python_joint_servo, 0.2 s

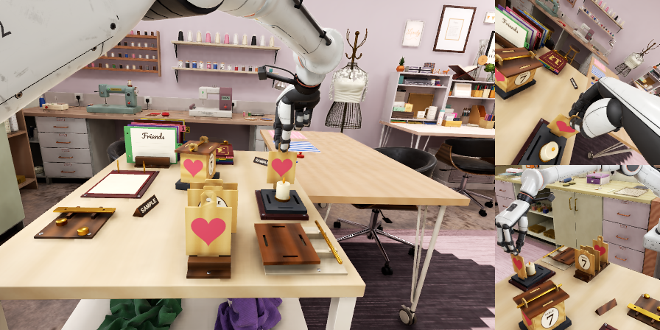R joints 37 50 51 19 56 -66, 787 -382 1011, 10 1 -99, 99 -2 10, 0, tips 21 58 176, 34 76 178, 9 77 177, -15 60 79, -31 59 72. Torso joints 505. Base. Camera 14 -219 1194, 95 -8 -31, -6 -100 5
arm.servo_j([0.639, 0.873, 0.896, 0.333, 0.969, -1.154])
arm.gripper.move(0.000)
arm.move_thumb(0.021, 0.058, 0.176)
arm.move_index(0.034, 0.076, 0.178)
arm.move_middle(0.009, 0.077, 0.177)
arm.move_ring(-0.015, 0.060, 0.079)
arm.move_little(-0.031, 0.059, 0.072)
torso.move(0.505)
base.move(0.000, 0.000, 0.000)

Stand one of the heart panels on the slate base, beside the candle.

arm.servo_j([0.636, 0.878, 0.902, 0.341, 0.957, -1.156])
arm.move_thumb(0.024, 0.074, 0.170)
arm.move_index(0.031, 0.066, 0.174)
arm.move_middle(0.008, 0.069, 0.173)
arm.move_ring(-0.014, 0.060, 0.079)
arm.move_little(-0.030, 0.059, 0.072)
